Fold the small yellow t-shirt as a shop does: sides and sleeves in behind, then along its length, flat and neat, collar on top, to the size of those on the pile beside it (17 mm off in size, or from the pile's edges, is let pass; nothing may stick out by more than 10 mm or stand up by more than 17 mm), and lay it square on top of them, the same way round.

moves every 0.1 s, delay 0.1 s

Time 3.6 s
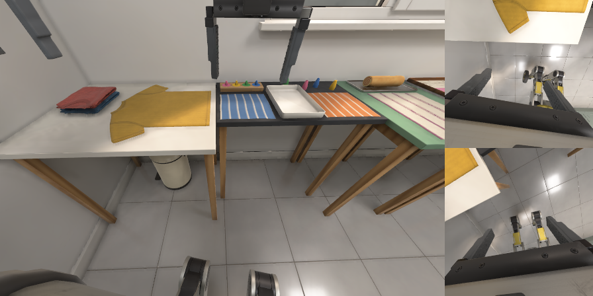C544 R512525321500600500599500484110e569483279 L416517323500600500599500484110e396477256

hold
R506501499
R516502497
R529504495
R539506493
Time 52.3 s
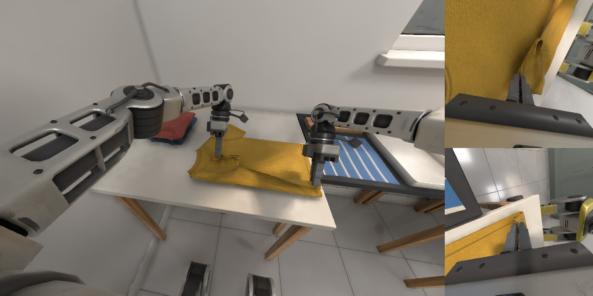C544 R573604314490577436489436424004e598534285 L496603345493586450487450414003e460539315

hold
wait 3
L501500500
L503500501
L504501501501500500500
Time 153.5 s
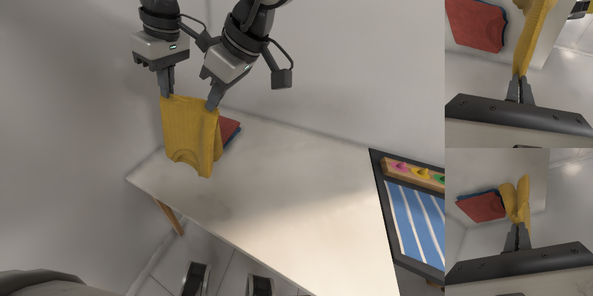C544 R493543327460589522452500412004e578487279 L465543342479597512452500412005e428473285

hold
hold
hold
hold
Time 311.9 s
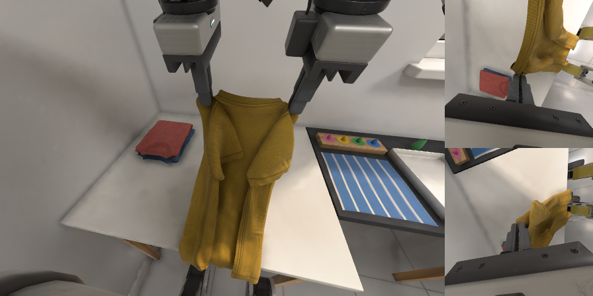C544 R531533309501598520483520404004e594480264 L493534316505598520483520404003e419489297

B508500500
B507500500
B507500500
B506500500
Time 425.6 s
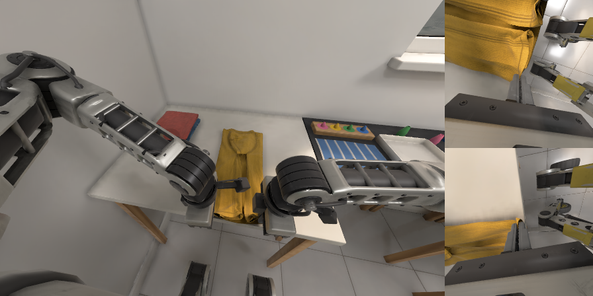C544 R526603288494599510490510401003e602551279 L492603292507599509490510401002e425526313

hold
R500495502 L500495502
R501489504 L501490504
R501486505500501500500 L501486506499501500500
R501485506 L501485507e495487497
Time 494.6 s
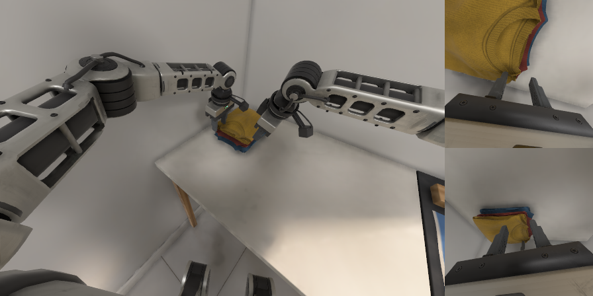C544 R531578348486590541439524425046e598532285 L496593376493598520437511423046e448528316

L497507497
L497506496499500501500
R500500500501500500500 L497504496
L497503496
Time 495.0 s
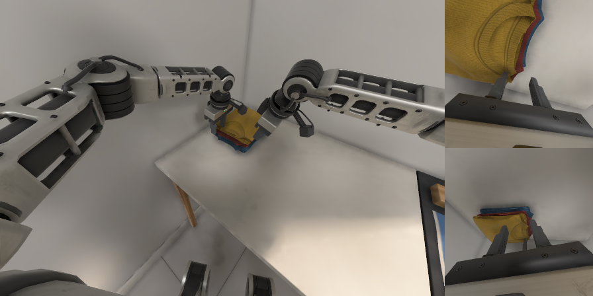C544 R531578348486590541439525425046e598532285 L495596375492598519437510423046e447529317

R500501500500500500500 L496502495
L496501495
L497500496
L498500496
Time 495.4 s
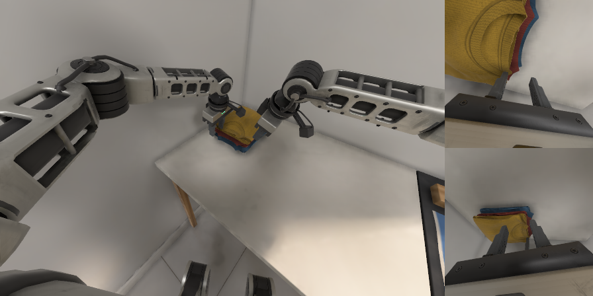C544 R531578348486590541439525425046e599532285 L493596373492598519437510423046e444528316

L498499496500500499500
L498497497501500499500
L498495498501500499500
L499493498501500499500
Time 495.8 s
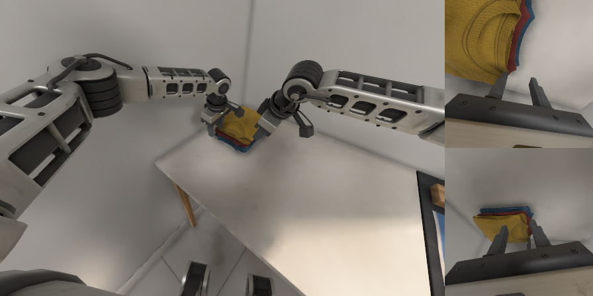C544 R531578348486590541439525425046e598532285 L492595372493598520437511423046e441527316

L499491498501500499500
L499489498e496491499
L500488498501500499500e496490499
L500488498
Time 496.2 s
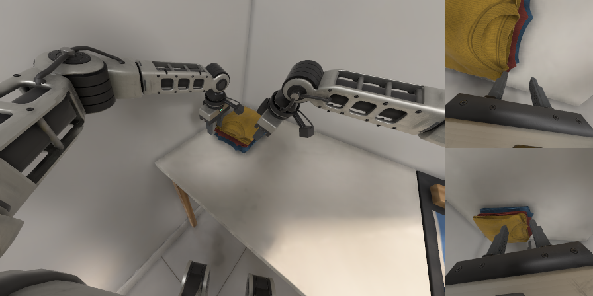C544 R531578348486590541439525425046e598532285 L492591371494597522437514423046e439524316

L500489499
L500489499501500500500
L500491499
L500494500500500499500
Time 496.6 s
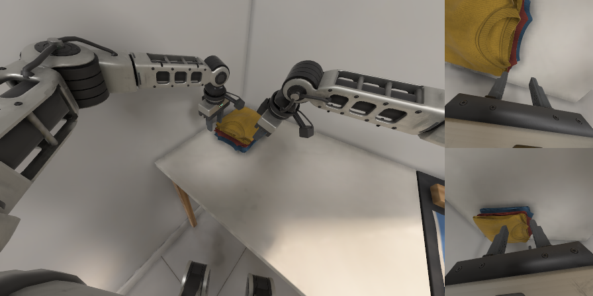C544 R531578348486590541439525425046e598532285 L492586370495597523437515423046e437522316

hold
L500500500500500500500
hold
R501499499500500500540 L500500500500500500540
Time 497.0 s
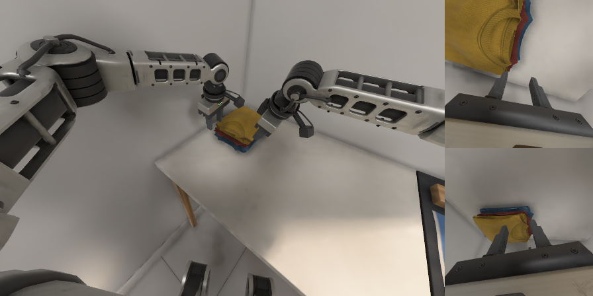C544 R531578348486590541439525425046e598532285 L492586370495597523437515423046e437522315

R502496496499500500540 L501496500500500500540
R504493492498500499526 L501493499500500501533
R506491489498500499500 L502490498499500501500
R507490487498501499500 L502488497
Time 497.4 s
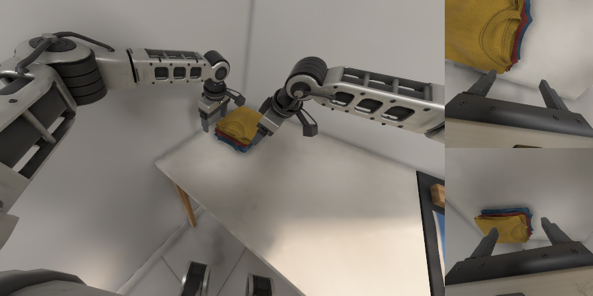C544 R533576345487591539439524424090e600531284 L492583370494597522437514423090e438520315

R508489486497501499500 L502486497499500501500
R508488485497501499500 L502486496499500501500
R509488483497500499500 L502485496499500501500
R510489482497500499500 L502485496498500501500
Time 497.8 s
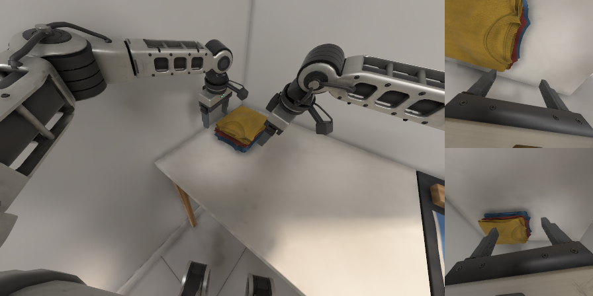C544 R536571339488593536438522424090e604528281 L493577368493598521437512423090e438518315

R510489481497501499500 L503484496
R511489480496501499500 L503483495499500501500
R511490480496501499500 L502483494499500501500e504487498
R511491480497500499500 L502484495498500501500e504487497
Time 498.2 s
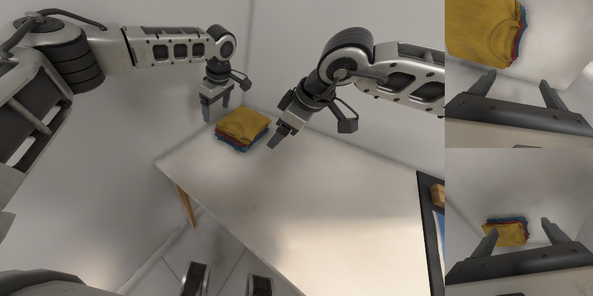C544 R541566330490594531438519424090e608526277 L494570366492598519437510423090e440514314

R511491480497500499500 L502484495e503491498
R511491480497500498500 L502485494499500501500
R510492481497501498500 L502485494499500501500
R510493482497501499500 L501486494499500501500
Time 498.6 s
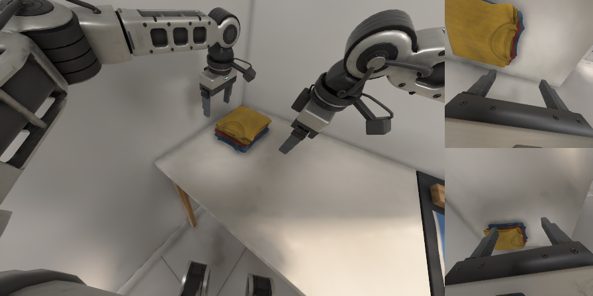C544 R546562322492596528438517424090e612523272 L495563364491598517437507423090e441510313

R510494484 L501487495499500501500
R509495485498500499500 L501489495499500501500
R507496486497500499500 L501491495499500501500
R506497489 L501492496
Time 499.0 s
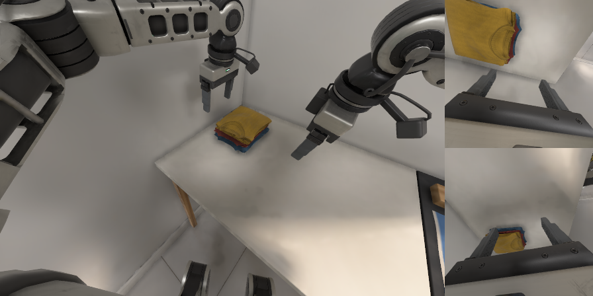C544 R550560315493597525438515423090e615523268 L496558362489598516437505423090e442508313

R504498493 L501495498
hold
hold
hold
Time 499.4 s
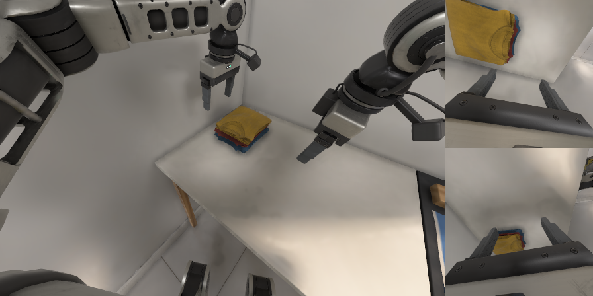C544 R551559313493597524438515423090e616522267 L496557361489598515437505423090e442507313

hold
hold
hold
hold
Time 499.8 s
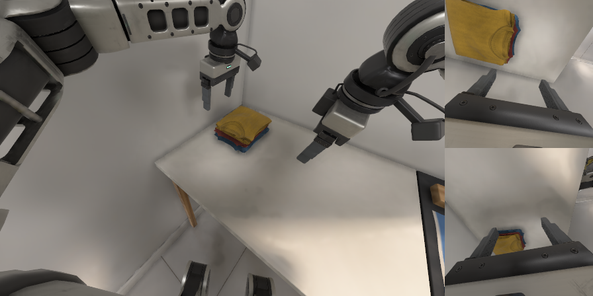C544 R551559313493597524438515423090e616522267 L496557361489598515437505423090e442507313

hold
hold
hold
hold
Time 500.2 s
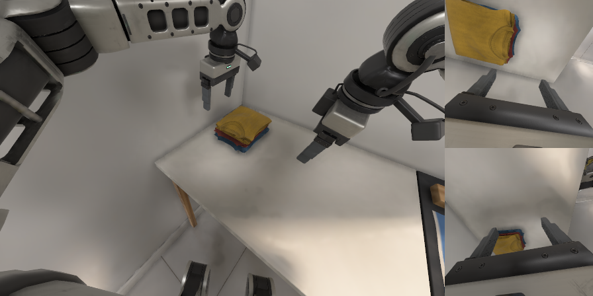C544 R551559313493597524438515423090e616522267 L496557361489598515437505423090e442507313

done
